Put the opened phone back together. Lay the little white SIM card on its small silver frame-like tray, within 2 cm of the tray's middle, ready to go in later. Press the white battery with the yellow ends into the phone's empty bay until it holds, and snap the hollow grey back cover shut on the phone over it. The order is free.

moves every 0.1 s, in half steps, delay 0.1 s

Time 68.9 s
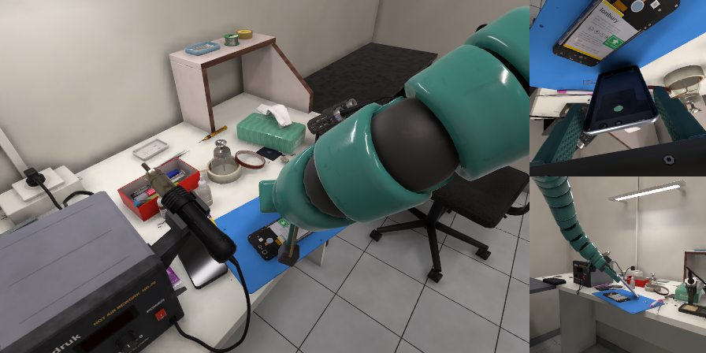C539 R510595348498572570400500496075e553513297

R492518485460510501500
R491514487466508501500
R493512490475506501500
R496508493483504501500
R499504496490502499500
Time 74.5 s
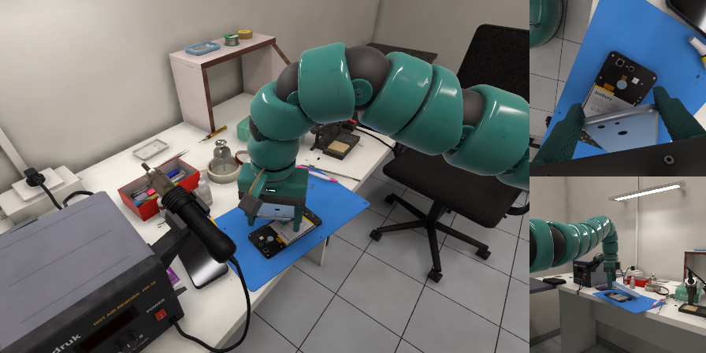C539 R503606340501600501402500519075e556541326

R488516490469510508500
R493512494477508506500
R495506496486506504500
R497502497493504502500
hold
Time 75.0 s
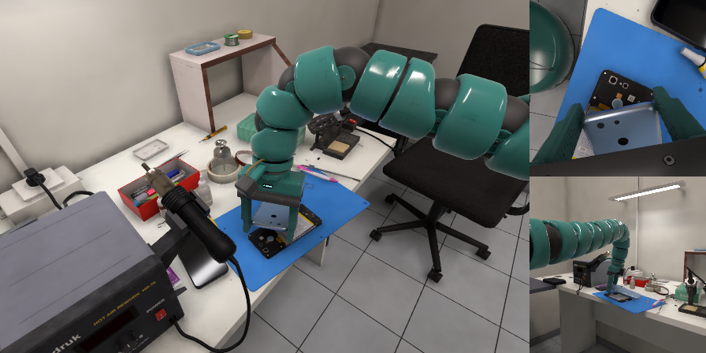C539 R500610339493597477404500527075e556542334

hold
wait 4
R502500499
hold
hold
hold
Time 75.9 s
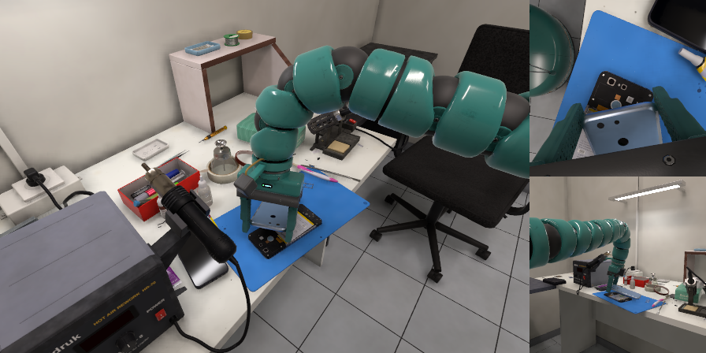C539 R500610339493597476404500528074e555542334

R502496499502500499507
R502494501507500498500
R504494501513504497500
R504494501516510494500
R506498502512520493500
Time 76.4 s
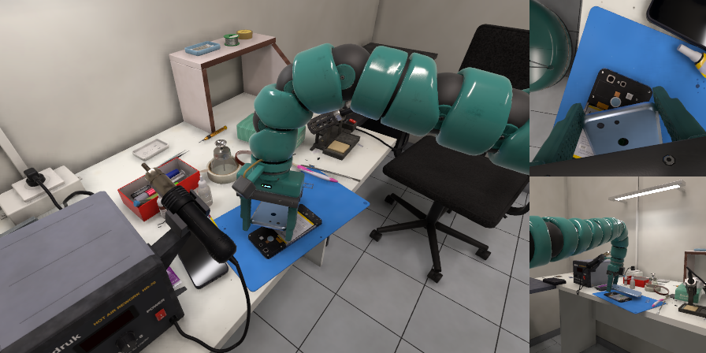C539 R500609339494598483405500530074e555540333

R504500501510526494500
R503502503509530498500
R504506501507532498500e509524498
R504506501505534495500
R504508501505534497500e505534497
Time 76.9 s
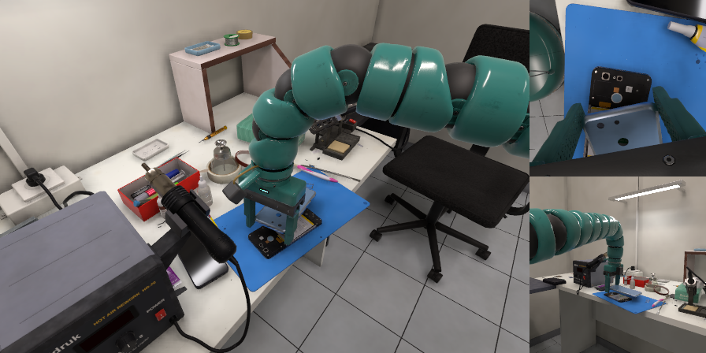C539 R500611340495600492415500553074e556537330

R503504503507532498500
R504506499505532497500
R504508499505530495500
R502506501505526497500
R502502499504520499500
